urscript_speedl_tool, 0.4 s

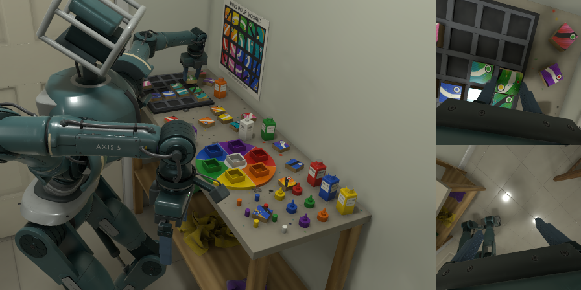R -39 623 661, 0 100 0, -17 0 -99, 110. L -60 858 1928, -10 97 20, 90 0 44, 47. Base. Camera 923, 4 53 85, 100 -7 0

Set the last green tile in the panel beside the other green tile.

speedl(in_tool([0.000, 0.000, 0.000, 0.00, 0.00, 0.00]), a=5) # right
rq_move(0) # right
speedl(in_tool([-0.008, -0.002, 0.041, 0.00, 0.00, 0.00]), a=5) # left
rq_move(164) # left
set_base([0.000, 0.000, 0.000])
